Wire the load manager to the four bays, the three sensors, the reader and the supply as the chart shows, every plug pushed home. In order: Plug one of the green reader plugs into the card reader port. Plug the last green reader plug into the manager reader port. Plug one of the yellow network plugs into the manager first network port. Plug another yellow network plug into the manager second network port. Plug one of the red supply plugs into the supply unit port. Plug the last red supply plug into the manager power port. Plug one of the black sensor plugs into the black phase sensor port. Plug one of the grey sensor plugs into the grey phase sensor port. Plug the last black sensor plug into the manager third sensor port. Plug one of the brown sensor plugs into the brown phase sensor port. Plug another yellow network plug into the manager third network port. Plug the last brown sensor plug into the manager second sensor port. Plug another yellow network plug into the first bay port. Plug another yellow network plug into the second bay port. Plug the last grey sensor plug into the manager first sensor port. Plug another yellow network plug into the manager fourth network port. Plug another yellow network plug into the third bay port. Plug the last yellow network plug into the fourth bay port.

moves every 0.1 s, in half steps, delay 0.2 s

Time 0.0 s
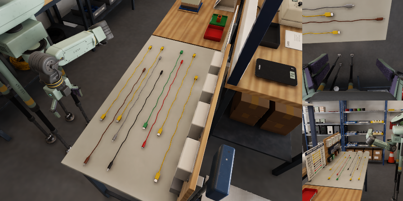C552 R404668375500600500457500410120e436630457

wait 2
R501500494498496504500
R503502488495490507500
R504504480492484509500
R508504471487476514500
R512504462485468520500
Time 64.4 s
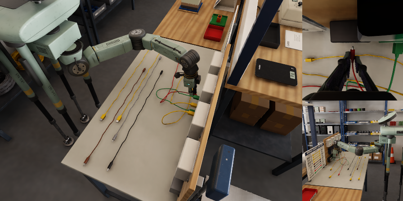C552 R554698418521598502461511408012e479656480

hold
hold
R505500498500498500500
R512500497
R513502495
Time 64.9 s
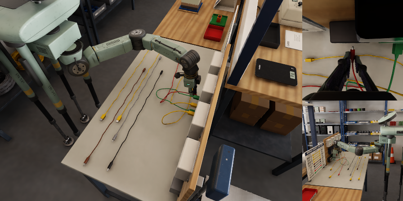C552 R554698418521598502461511408012e479656480

R513502495499500497500
R513500495
R514500493499500497500e504494491
R517502492e501494494
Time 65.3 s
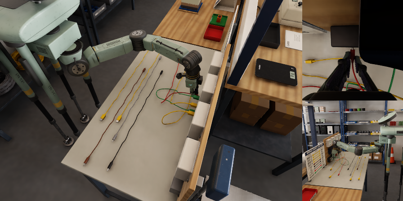C552 R556698417522598502462511408012e480656478

R517502492498500495500
R508500497499500497500
R500500500500500500500
R498500499
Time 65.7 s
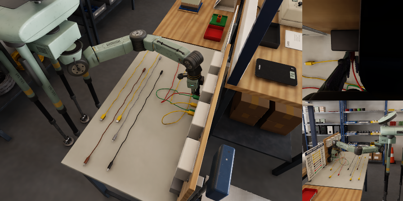C552 R558698417522598503463511408012e481655477

hold
hold
hold
R500500500500502500512
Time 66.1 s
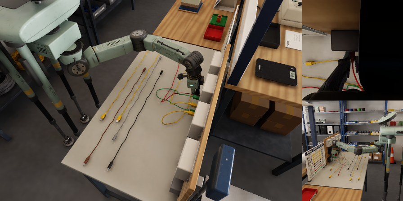C552 R558698416522598503463511408012e481655477

hold
hold
hold
hold
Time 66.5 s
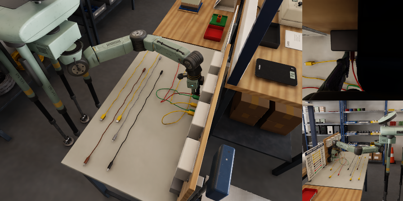C552 R558698416522598503462511408023e481655477

hold
R492492503500494500500
R480480511500486500500
R472468521500480500500
R468464530499474502500
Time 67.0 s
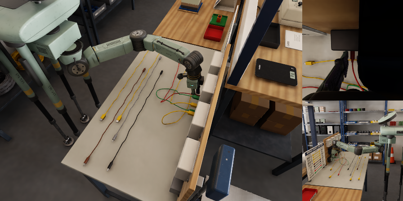C552 R557697417522598503465511407024e480654478

R468466539499470502500
R475474548500470500500e480480533
R482484558500468500522e480484533
R490492563499468502500e480492531
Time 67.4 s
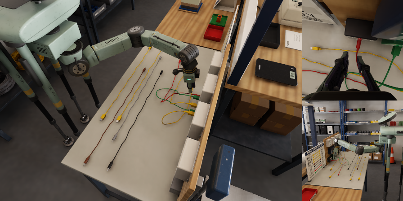C552 R550690424521598507483510402024e476650485

R495496568499468502500e480498531
R498498571502468501500e482496527
R497500573502468501500e479498530
R497500573500468500500e479502530
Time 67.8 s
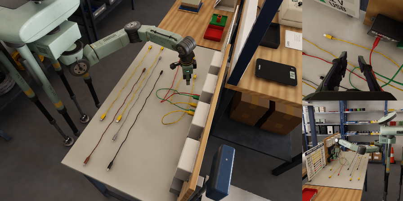C552 R548688438518598511507510401040e472649492

R499500574500468500500e480498526
R500500576500466500500e476480525
R498500575500466500500e475470522
R497498575500466500500e478482521
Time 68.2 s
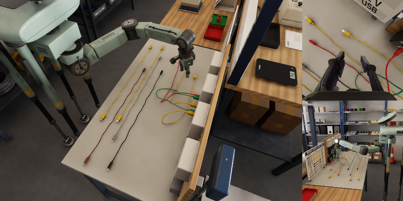C552 R548688454515598515531510405046e467648498

R498500577500466500500e481494520
R498500577500466500500e484496517
R497500579500466500500
R498498582500464500500
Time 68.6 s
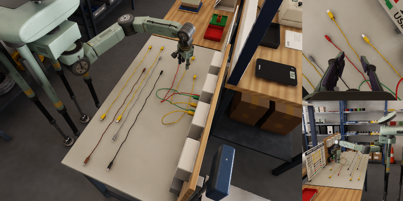C552 R547688470511598518554510416046e462645502

R499502578500464500500
R499506574502464501500
R496516566502464501500e495502507
R497526553500462500500e500508504
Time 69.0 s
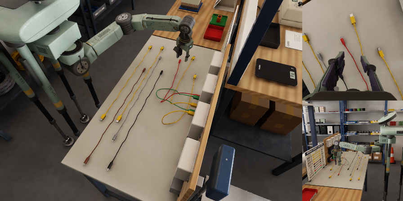C552 R547688487505598520574510433046e460646505

R499532539500464500500e501516503
R501538524502468501500e503516499
R501536513502476501500
R500528504500484500500
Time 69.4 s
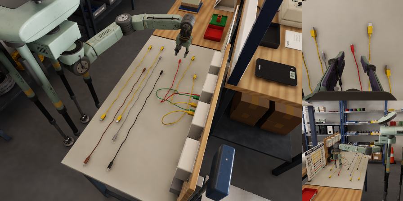C552 R546694498499598521589510456046e460649505

R499518502500490500500
R499512502501492498500
R500508500
R500504500500498500500
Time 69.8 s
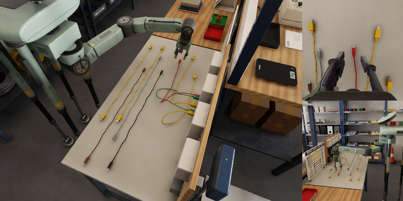C552 R546700499496598521594511466046e461651505

R500502500500498500500
hold
hold
hold
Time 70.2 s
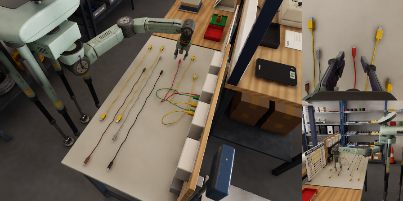C552 R546701499497598521594510468046e461652505

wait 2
R500520500500502500475
R500540500
R499544502
R502534501
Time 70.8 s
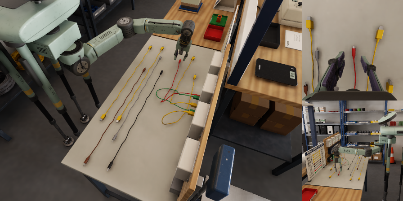C552 R546705499497598521594510468042e461654506

R500522500
R500516500
R500510500
R500508500
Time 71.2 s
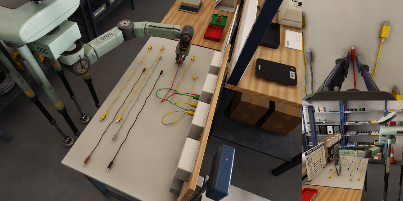C552 R546710499497598521594510468021e460657506

hold
hold
R500504500499500502479
hold
hold
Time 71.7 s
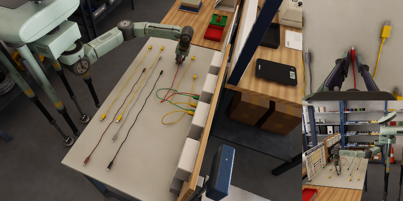C552 R546711499497598521594510468020e460657506

hold
hold
hold
hold
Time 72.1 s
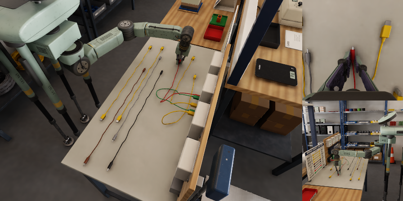C552 R546711499497598521594510468012e461657506

hold
R500480500502508501500e498480499
R500452500502518501500
R501420498500528500500
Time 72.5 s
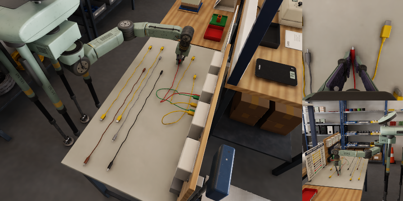C552 R546710499496598521593511466012e461656506

R500404496498534499500
R498406484500536500500e493452497
R498420469500536500500e494454493
R495438446500536500500
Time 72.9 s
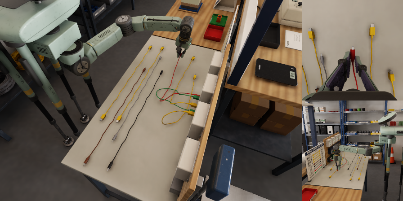C552 R546691497502598521583510445012e459647506

R491456424499538502500
R489470408499536502500
R489478398500536500500e511486485
R488482395500538500500e512484481
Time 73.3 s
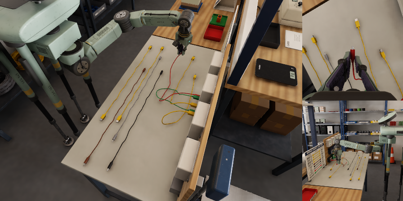C552 R545681482508598520565510424012e459642504

R486482394499538502500e516490478
R486482394497538501500e522492474
R487480392497538501500e523490471
R488482395500536500500e526490465
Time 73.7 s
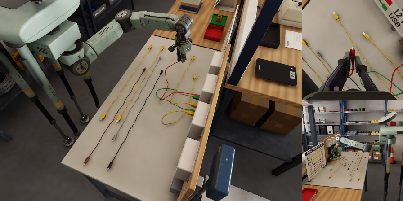C552 R542677460513598517541511409012e462639500

R487482397500536500500e527492462
R488482395500536500500e526490459
R487482397498536499500e527492457
R490482400498536499500e528494453
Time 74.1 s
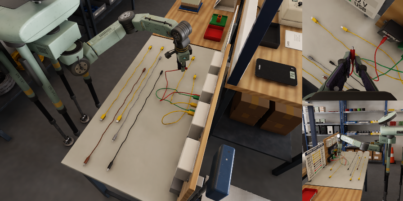C552 R539673437517598513515511402012e468637491

R496486403499538502500e528494449
R511494418500538500500
R525502430498538499500
R535510449498532499500
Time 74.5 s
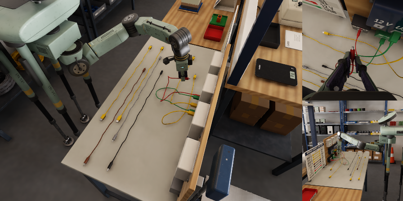C552 R539670416520598508487511402012e474636480

R536514465498526499500
R530512480500520500500
R524508489501514498500
R518506494499508497500
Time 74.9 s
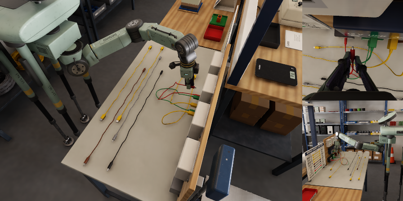C552 R546672408520598503467510406012e479639473

R510504496498506499500
R505502498500504500500
R503502497
hold
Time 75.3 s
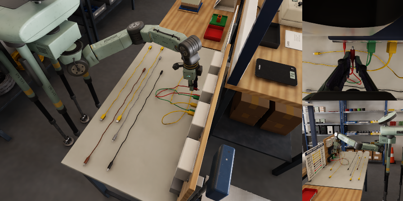C552 R549673407521598502462510408012e480640472

hold
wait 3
R507500499500502500500
R514502497
R515502495
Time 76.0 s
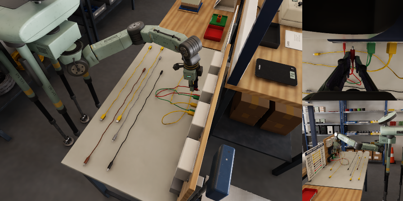C552 R549673407521598502462510408012e480640471

R514500493499500497500
R514500493e501494492
R516500494
R516500494500500496500
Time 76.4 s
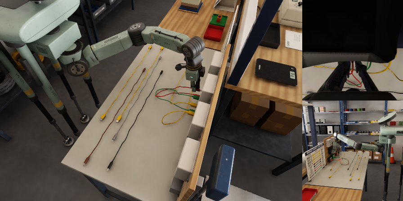C552 R552674406521598502461510408012e481640469

R517500492498500495500
R509500495499500497500
R500500500
hold
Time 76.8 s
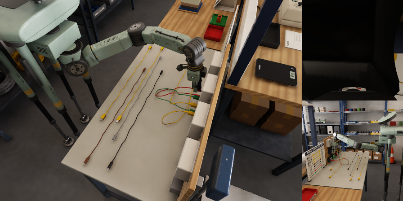C552 R553673405521598502461510408012e481639467

hold
R500498500
hold
hold
R500498500500500500512
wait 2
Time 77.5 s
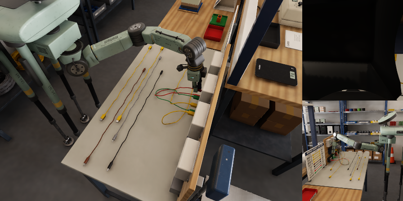C552 R553674405522598502461510408012e481639468

hold
hold
hold
R500502500
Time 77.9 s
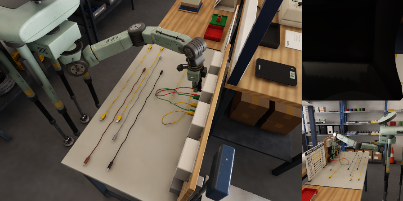C552 R553673405522598502461510408017e481639468

hold
R492494503499504502500
R480480507500512500500
R463466506500520500500
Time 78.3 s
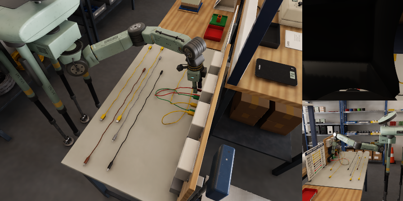C552 R553673405522598502461510409024e481639468

R449462502500528500500
R437468489500530500500e483486530
R432482471499530502500e487488521
R428494454501530503522
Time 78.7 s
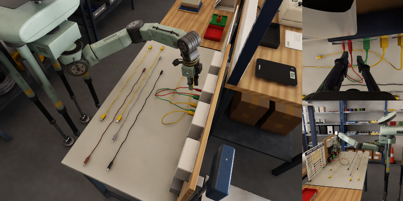C552 R544667406522597498447511416024e478637475

R428504443501528503500
R425512436499528502500
R424514433500528500500e508506486
R421514430500528500500e509500478
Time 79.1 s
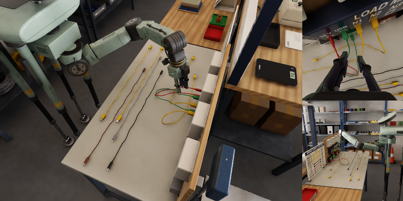C552 R529666396521598494430511429036e478637475

R419514429499528502500e512502472
R419518429499528502500e514506467
R421520430499528502500e514506462
R419524429499530502500e515510459
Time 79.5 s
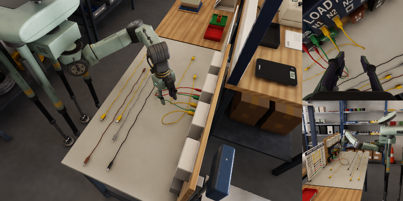C552 R512669381519598489417511446046e480638469

R419526429499530502500e516510452
R421526430500528500500e516510448
R419526429500530500500e513506443
R418526428499530502500e511506437
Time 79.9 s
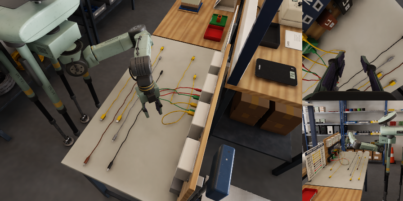C552 R495674365517598486407511465046e483640459

R419524429499528502500e509506432
R419526429500530500500e508510430
R419524429500530500500e505508428
R418526428499530502500e501508422
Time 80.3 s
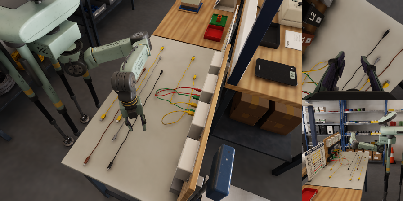C552 R477680350513598483402511486046e485641445

R421526430499528502500e498510423
R427532436497530501500e497516431
R438544446498534499500e496522442
R454550461498536499500
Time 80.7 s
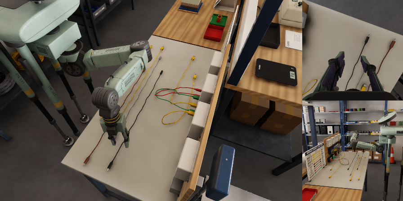C552 R460685335509598481401510508046e485643428

R474548478499530502500
R485542489499524502500
R496530494498516499500
R499520497498512499500
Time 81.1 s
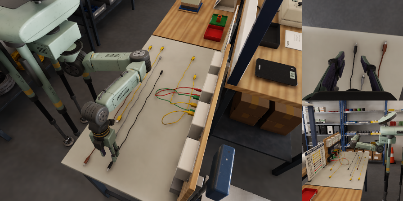C552 R451696327504598479405510531046e485649422

R500512500500508500500
R500510500
R500506500500502500500
hold
